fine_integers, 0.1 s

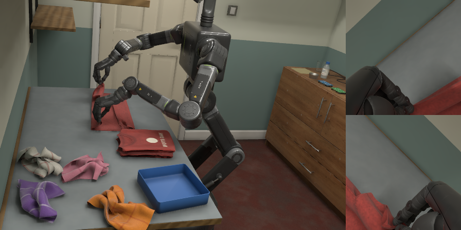R 488 -152 105, 9 3 -100, 96 25 9, 0, tips 13 41 123, 22 50 126, 6 52 126, -13 47 122, -27 49 109. L 506 207 57, 20 0 -98, -98 -1 -20, 0, tips 12 -47 122, 21 -47 124, 2 -51 127, -13 -47 121, -28 -49 110. Base. Camera 608 1755 784, -26 -88 -40, -97 22 13
48785,-15202,10474,18851,24468,1204,0,1349,4097,12266,2172,4982,12553,592,5153,12560,-1296,4724,12190,-2722,4901,10935,50609,20712,5745,-21239,21114,-2101,0,1223,-4732,12242,2112,-4691,12449,239,-5066,12720,-1256,-4698,12121,-2801,-4908,10961,0,0,0

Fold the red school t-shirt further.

47168,-15324,8783,17942,24971,1559,0,1999,7525,10285,1852,2702,11335,492,3858,11853,-1294,4794,12187,-2713,4898,10936,49558,20707,4904,-20971,20853,-2638,0,2040,-8118,10152,1813,-2753,11417,538,-3509,11908,-1251,-4720,12158,-2781,-4943,10958,1,3,0
